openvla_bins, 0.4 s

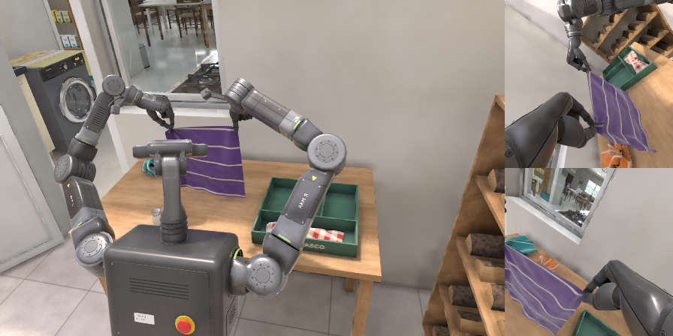R -55 -140 1191, -9 72 68, 11 -68 73, 0, tips 13 41 125, 17 50 125, 7 45 63, -10 43 56, -22 41 51. L -296 -153 1242, 29 64 71, -96 21 21, 0, tips 16 -40 123, 17 -54 124, 7 -45 63, -10 -43 56, -22 -42 51. Base. Camera 1605, -6 -84 -53

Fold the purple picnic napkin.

132 121 141 128 128 128 0 128 128 128 128 128 128 128 128 128 128 128 128 128 128 128 132 121 140 128 128 128 0 128 128 128 128 128 128 128 128 128 128 128 128 128 128 128 128 128 128
